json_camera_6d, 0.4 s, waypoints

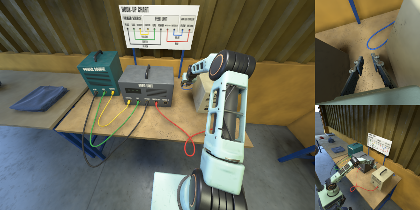R 241 -179 934, 3 14 99, 100 5 -4, 31. Base. Camera 662, 0 -69 -72
{"arm": {"position": [0.241, -0.179, 0.934], "rotation": [0.053, -0.988, 0.143, 0.998, 0.048, -0.040], "gripper": 0.031}, "base": [0.000, 0.000, 0.000]}

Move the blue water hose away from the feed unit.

{"arm": {"position": [0.248, -0.224, 1.001], "rotation": [0.046, -0.994, 0.103, 0.998, 0.042, -0.043], "gripper": 0.031}, "base": [0.000, 0.000, 0.000]}
